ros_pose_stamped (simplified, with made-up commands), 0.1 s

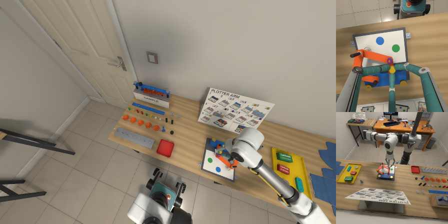R 512 -208 932, 0 0 -100, 50 87 0, 12, tips 0 -11 199, 11 7 199, -12 7 199. Base. Camera 241 23 1678, 44 24 -87, 47 -88 -1
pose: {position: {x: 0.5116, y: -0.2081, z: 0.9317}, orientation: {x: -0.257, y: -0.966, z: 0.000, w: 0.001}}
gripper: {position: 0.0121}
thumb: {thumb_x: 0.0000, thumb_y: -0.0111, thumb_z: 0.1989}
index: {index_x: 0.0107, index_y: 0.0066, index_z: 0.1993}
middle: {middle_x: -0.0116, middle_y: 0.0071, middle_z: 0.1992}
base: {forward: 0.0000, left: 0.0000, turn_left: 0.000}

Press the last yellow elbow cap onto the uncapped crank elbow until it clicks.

pose: {position: {x: 0.5096, y: -0.2100, z: 0.9286}, orientation: {x: -0.257, y: -0.966, z: 0.001, w: 0.001}}
gripper: {position: 0.0000}
thumb: {thumb_x: 0.0000, thumb_y: 0.0009, thumb_z: 0.1948}
index: {index_x: -0.0063, index_y: -0.0042, index_z: 0.1921}
middle: {middle_x: 0.0054, middle_y: -0.0022, middle_z: 0.1921}
